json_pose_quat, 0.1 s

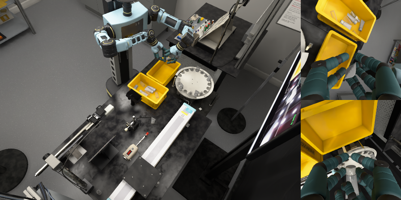R 414 75 1012, 47 34 -81, -9 93 35, 3, tips 19 -11 129, 19 8 128, -19 16 131, -19 -17 130. L 467 61 1038, -26 -45 -86, -63 -59 50, 10, tips 19 14 129, 19 -11 128, -19 -18 130, -19 17 130. Base. Camera 1170 -691 2110, -40 35 -85, 60 80 5
{"right": {"position": [0.414, 0.075, 1.012], "rotation": [0.248, 0.002, 0.952, 0.181], "gripper": 0.003, "thumb": [0.019, -0.011, 0.129], "index": [0.019, 0.008, 0.128], "middle": [-0.019, 0.016, 0.131], "ring": [-0.019, -0.017, 0.130]}, "left": {"position": [0.467, 0.061, 1.038], "rotation": [0.267, 0.892, -0.363, -0.037], "gripper": 0.010, "thumb": [0.019, 0.014, 0.129], "index": [0.019, -0.011, 0.128], "middle": [-0.019, -0.018, 0.130], "ring": [-0.019, 0.017, 0.130]}, "base": [0.000, 0.000, 0.000]}

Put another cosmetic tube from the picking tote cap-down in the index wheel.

{"right": {"index": [0.019, 0.008, 0.127], "middle": [-0.019, 0.008, 0.127], "ring": [-0.019, -0.010, 0.128]}, "left": {"gripper": 0.004, "thumb": [0.019, 0.012, 0.129], "index": [0.019, -0.009, 0.128], "middle": [-0.019, -0.008, 0.128], "ring": [-0.019, 0.008, 0.128]}}
